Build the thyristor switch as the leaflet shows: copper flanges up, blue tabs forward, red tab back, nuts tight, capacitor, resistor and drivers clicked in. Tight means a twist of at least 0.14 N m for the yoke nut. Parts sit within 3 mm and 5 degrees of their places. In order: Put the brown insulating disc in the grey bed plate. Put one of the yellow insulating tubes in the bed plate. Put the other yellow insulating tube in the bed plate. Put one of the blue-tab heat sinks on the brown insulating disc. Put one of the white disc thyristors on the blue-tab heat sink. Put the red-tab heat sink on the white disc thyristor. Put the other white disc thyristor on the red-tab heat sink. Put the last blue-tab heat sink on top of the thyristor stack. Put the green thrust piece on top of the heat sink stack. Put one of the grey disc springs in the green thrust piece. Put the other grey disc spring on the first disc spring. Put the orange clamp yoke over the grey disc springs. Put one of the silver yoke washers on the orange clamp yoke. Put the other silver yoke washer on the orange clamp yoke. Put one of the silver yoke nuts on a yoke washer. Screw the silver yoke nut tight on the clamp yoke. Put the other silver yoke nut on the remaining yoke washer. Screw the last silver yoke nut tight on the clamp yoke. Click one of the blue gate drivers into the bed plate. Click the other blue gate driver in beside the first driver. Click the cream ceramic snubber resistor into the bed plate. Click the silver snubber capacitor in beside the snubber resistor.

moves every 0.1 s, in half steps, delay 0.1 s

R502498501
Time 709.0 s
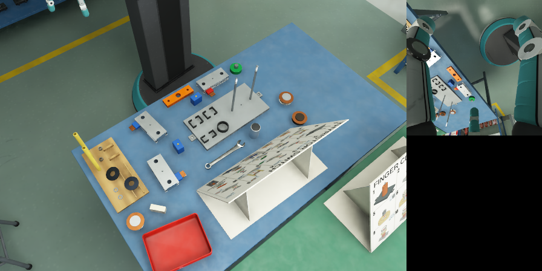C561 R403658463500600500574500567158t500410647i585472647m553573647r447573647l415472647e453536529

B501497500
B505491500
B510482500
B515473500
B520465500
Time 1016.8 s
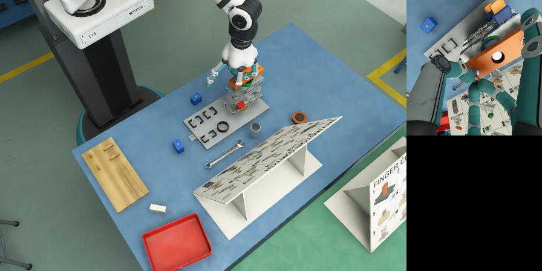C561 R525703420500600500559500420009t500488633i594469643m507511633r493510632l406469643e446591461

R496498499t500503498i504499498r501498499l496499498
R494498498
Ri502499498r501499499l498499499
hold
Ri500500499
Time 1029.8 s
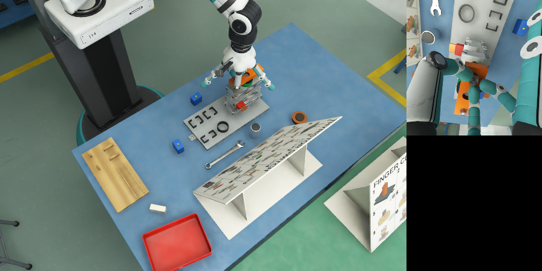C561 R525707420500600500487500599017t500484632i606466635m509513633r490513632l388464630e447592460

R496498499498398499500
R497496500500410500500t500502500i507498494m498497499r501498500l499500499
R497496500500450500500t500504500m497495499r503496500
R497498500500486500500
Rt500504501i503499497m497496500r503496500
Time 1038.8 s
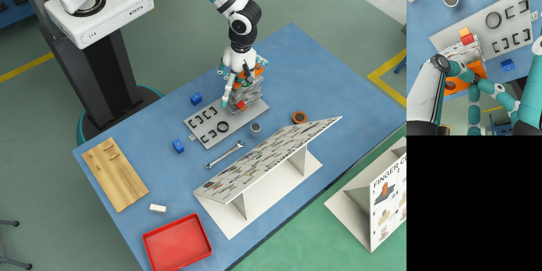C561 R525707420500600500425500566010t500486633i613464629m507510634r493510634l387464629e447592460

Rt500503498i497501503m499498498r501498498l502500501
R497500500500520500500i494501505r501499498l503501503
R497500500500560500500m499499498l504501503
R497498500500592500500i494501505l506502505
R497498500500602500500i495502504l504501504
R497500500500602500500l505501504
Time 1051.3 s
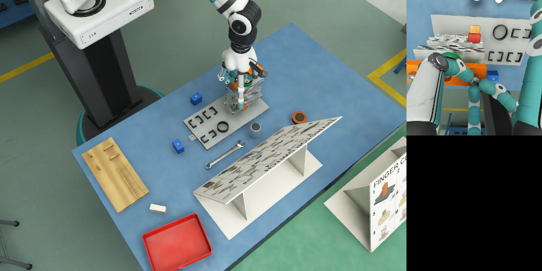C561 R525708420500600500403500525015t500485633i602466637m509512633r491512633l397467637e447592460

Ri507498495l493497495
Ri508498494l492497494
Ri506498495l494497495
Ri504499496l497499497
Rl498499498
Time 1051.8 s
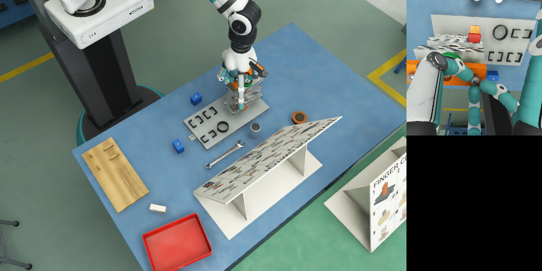C561 R525707420500600500403500525016t500484633i611464631m510513633r491513633l389464631e447592460

hold
R496498499500488500500l497499497
R496498499500448500500l498500498
R497498500500412500500l499500499
R497498500500398500500
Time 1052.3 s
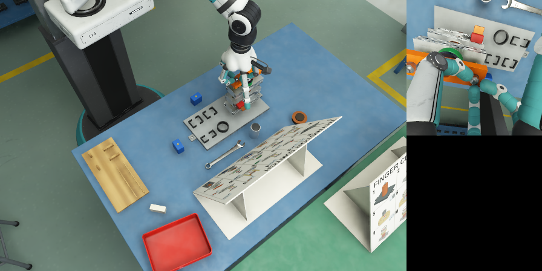C561 R525707420500600500401500488016t500484633i612464629m510513633r491513633l389464631e447592460

R497498500500396500500l498499498
R497498500500398500500
R497496500501398498500
R497498500500396500500
R496498499500396500500
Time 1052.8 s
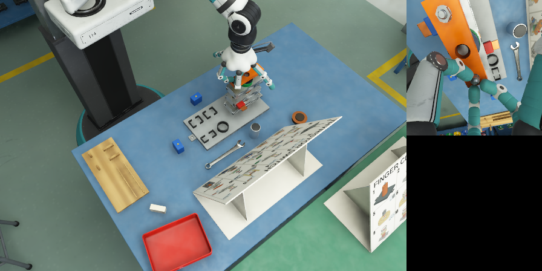C561 R525707420500600500455500410016t500484633i612464629m510513633r491513633l387463629e447592460

R497498500500396500500
R497498500500398500500
R497498500500398500500
R497498500500396500500
R497498500500396500500
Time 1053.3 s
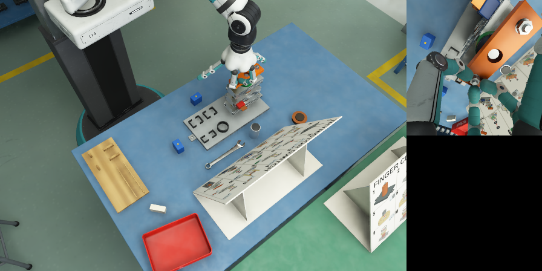C561 R525707420500600500551500414016t500484633i612464629m510513633r491513633l387463629e447592460

R497498500500396500500
R497498500500396500500
R497498500500398500500
R497498500500398500500
R497498500500396500500
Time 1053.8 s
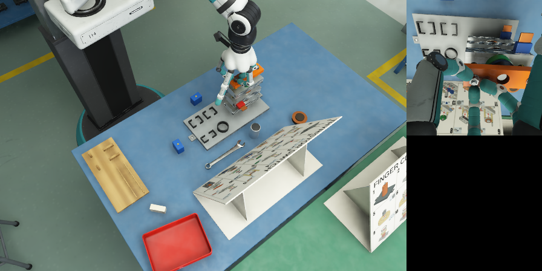C561 R525707420500600500600500495016t500484633i612464629m510513633r491513633l387463629e447592460

R496496499500396500500
R496496499500398500500
R497498500500398500500
R497498500498410499500
R497498500498448499500
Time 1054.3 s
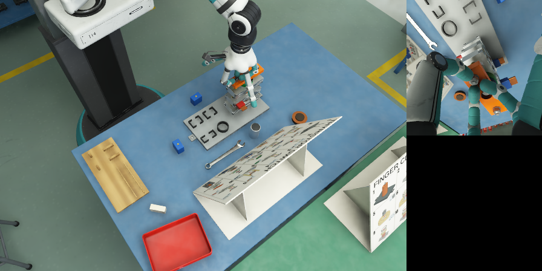C561 R525707420500600500562500579016t500484633i612464629m510513633r491513633l387463629e447592460

R497498500500484500500
hold
Rt500503500m498498500r501498500
Rt500505500m497496500r503496500
Rt500505500m497496500
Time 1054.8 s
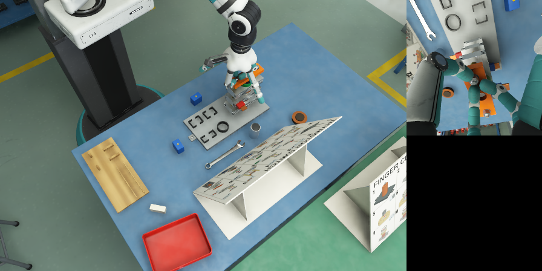C561 R525707420500600500556500583012t500486633i612464629m509512633r491512633l387463629e447592460

Rt500505500m497496500r503496500
Rt500500499m497496500r500500499
Rt500502498i499500501m499499498r501498498l501500500
R497500500500512500500t500503497i498501502m499499497r502498497l503501502
R497500500500552500500i497501503l504501503
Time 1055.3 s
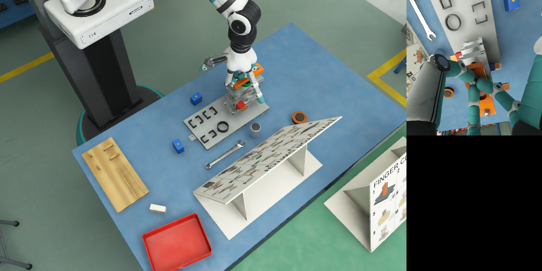C561 R525707420500600500559500581009t500487633i612464630m507509633r492510633l390464632e447592460

R497498500500586500500i496501504m499499499r501498499l502501502
R497498500500598500500i495501504
R497498500500600500500i494502505l498500499
R497500500500600500500
R497500500500600500500i496501503
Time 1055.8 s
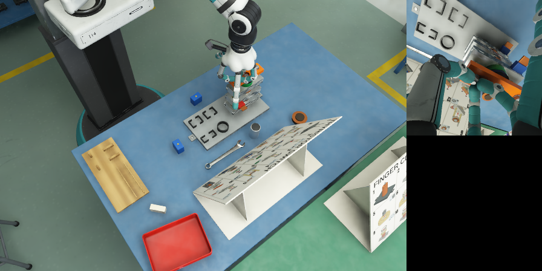C561 R525707420500600500600500504009t500488633i605466636m507509632r493511633l393466635e447592460

R497500500500600500500
R497500500501600498500
R496500499501600498500l501500501
R496500499500600500500
R496500499500600500500
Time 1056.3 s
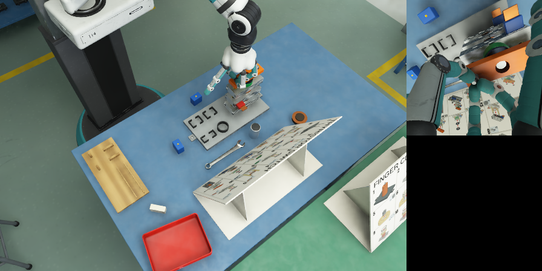C561 R525707420500600500568500426009t500488633i603466637m508509632r493511633l393466634e447592460

R496498499500600500500
R496498499500600500500
R496500502500600500500
R496500502500600500500
R497500500500600500500
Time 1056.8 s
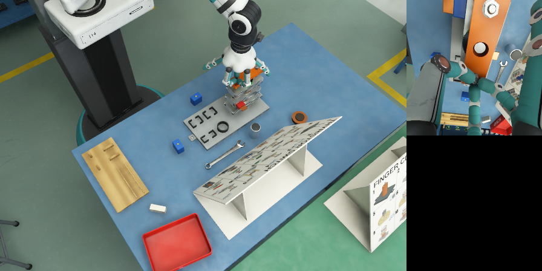C561 R525707420500600500479500402009t500488632i603466637m509510633r493511633l394466635e447592460

R497500500500600500500t500502499m496499498r501497498l499500499
R496500499500588500500
R496500499500550500500
Rt500501499m498499499r500499499l499499499
Rm500499500r501500500l498499499
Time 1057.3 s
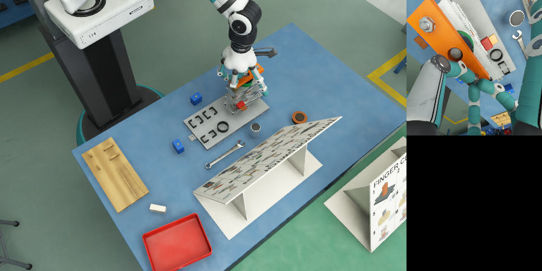C561 R525707420500600500420500439009t500488633i603466637m508510633r493510633l396466637e447592460

Rt500499500m501500500r500501500
R497500500m501501500
Rt500499500r499502500
Rt500498500m501502500
Rt500497500m502503500r498503500
Rt500497500m501502500
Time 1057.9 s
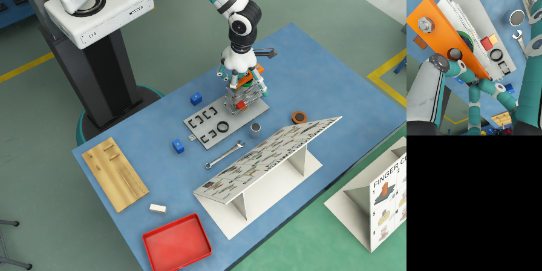C561 R525707420500600500421500439012t500486632i603466637m509511633r492512632l394466635e447592460

Ri504499497r499501500l497499498
Ri507498495l495499496
Ri508498494l495498496
Ri506498495l496499497
Ri503499497l498499498
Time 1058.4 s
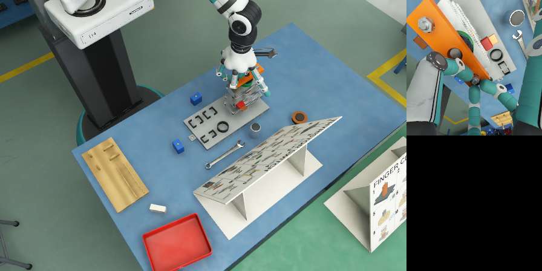C561 R525707420500600500421500439016t500484632i611464631m510513633r491513632l389464631e447592460

Ri502499498
hold
R497498500500488500500i503499497l499500499
R497500500501448498500i502500498
R497500500501412498500i501500499
R496500499498400499500i501500499
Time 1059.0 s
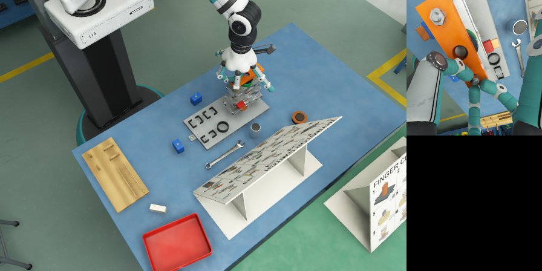C561 R525708420500600500448500415016t500484632i611464631m510513633r491513632l387464629e447592460

R497498500498396499500i502499498
R497498500500396500500
R497498500500398500500
R497498500500398500500
R497498500500396500500
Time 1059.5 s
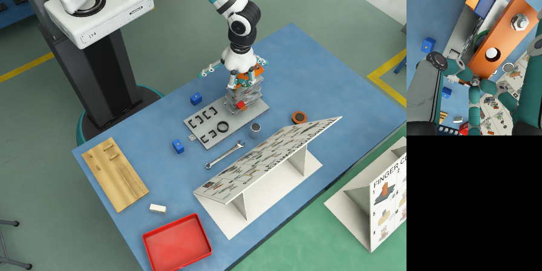C561 R525708420500600500543500410016t500484632i613463629m510513633r491513632l387464629e447592460

R497498500500396500500
R497498500500398500500
R497498500500398500500
R497498500500396500500
R497498500500396500500
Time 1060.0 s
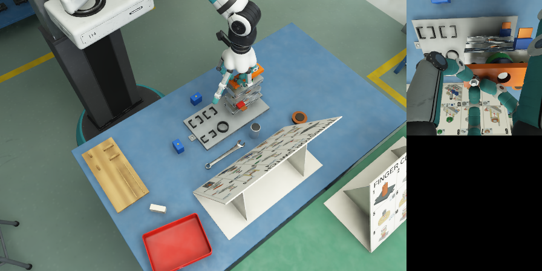C561 R525708420500600500599500487016t500484632i613463629m510513633r491513632l387464629e447592460

R497498500500398500500
R496498499500398500500
R496498499500396500500
R497498500498396499500
R497498500498398499500
